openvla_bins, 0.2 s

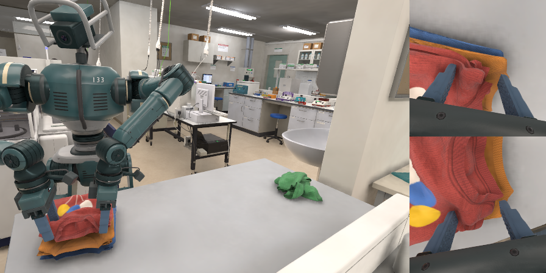R -406 238 602, 8 94 33, 37 28 -89, 63. L -286 238 646, -19 96 22, 36 27 -89, 63. Base. Camera 1292, 6 -96 -27

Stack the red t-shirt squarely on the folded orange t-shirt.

128 128 128 128 128 128 146 128 128 128 128 128 128 147 128 128 128
